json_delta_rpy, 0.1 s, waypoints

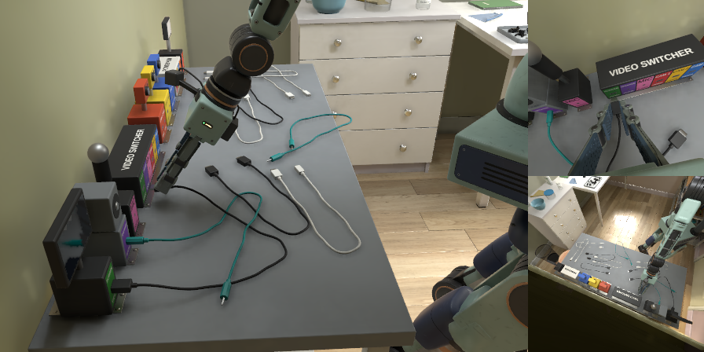R 502 409 852, 39 42 -82, 73 -68 0, 18. Base. Camera -175 813 1313, 62 -59 -51, -70 -71 -2

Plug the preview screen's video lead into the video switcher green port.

{"arm": {"position": {"x": 2.3, "y": 3.3, "z": -1.8}, "rotation": {"roll": 0.0, "pitch": 0.0, "yaw": -0.2}, "grip": 0.00}}
